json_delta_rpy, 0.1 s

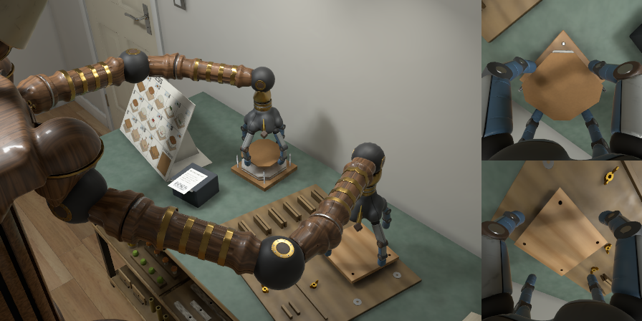R 733 -506 87, 0 2 -100, 20 98 2, 186, tips 0 -103 179, 103 0 179, 0 103 179, -103 0 179. L 821 -13 87, 0 0 -100, -100 -8 0, 137, tips 0 80 179, 78 1 179, -1 -77 179, -78 1 179. Base. Camera -179 -1156 1193, 49 63 -60, 76 -64 -5

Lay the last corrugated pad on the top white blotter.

{"right": {"position": {"x": 0.5, "y": -1.3, "z": -1.0}, "rotation": {"roll": -0.2, "pitch": 0.2, "yaw": 0.5}}, "left": {"grip": 0.63, "ring": {"ring_x": 0.0, "ring_y": -1.5, "ring_z": 0.0}}}
